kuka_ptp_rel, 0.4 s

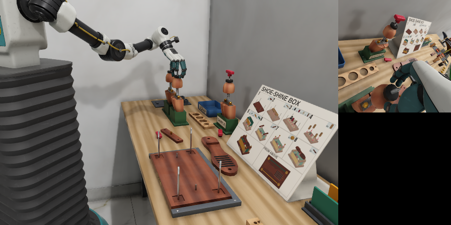R joints 51 5 48 -34 -102 92, 574 -387 257, 0 0 -100, -22 -98 0, 41, tips 15 19 124, 24 75 126, 6 75 125, -10 41 63, -22 39 58. Torso joints 453. Base. Camera -636 -1089 536, 80 50 -33, 53 -85 -1

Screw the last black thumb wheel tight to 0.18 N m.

PTP_REL {A1 -13.02, A2 3.70, A3 24.89, A4 11.23, A5 11.69, A6 -37.57}
GRIP(41.3)
SET_ring({ring_x 0.0, ring_y 0.1, ring_z 1.6})
SET_little({little_x 0.9, little_y -0.2, little_z 1.7})
